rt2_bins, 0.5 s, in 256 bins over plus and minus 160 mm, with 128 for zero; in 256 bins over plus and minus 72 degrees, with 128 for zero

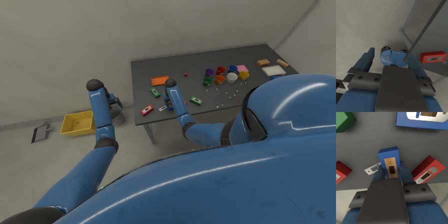R 543 -239 31, 0 1 -100, -13 -99 -1, 45. L 605 159 125, 0 0 -100, 0 -100 0, 94. Camera 91 -27 788, 45 -19 -87, -40 -92 0

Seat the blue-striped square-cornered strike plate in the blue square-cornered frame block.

0 128 127 124 127 128 128 107 128 128 128 128 128 128 0
